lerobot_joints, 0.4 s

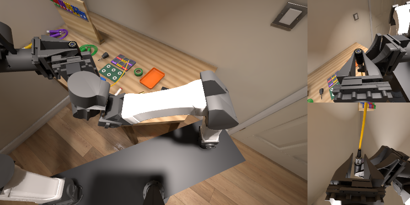R joints 69 15 95 -45 158 -18, 383 80 404, 99 -2 16, 1 100 10, 33. L joints 8 10 68 75 16 107, 375 79 461, -2 -97 -24, -99 6 -16, 22. Camera 16 -23 689, 46 -17 -87, -35 -94 0
{"right_j1.pos": 68.7, "right_j2.pos": 15.2, "right_j3.pos": 94.5, "right_j4.pos": -45.0, "right_j5.pos": 158.0, "right_j6.pos": -18.0, "right_grip.pos": 44, "left_j1.pos": 8.0, "left_j2.pos": 10.5, "left_j3.pos": 68.1, "left_j4.pos": 75.5, "left_j5.pos": 15.8, "left_j6.pos": 107.3, "left_grip.pos": 29}

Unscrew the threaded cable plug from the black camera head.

{"right_j1.pos": 67.9, "right_j2.pos": 11.3, "right_j3.pos": 98.8, "right_j4.pos": -42.3, "right_j5.pos": 150.9, "right_j6.pos": -14.6, "right_grip.pos": 44, "left_j1.pos": 8.0, "left_j2.pos": 10.5, "left_j3.pos": 68.1, "left_j4.pos": 75.5, "left_j5.pos": 15.8, "left_j6.pos": 107.3, "left_grip.pos": 16}
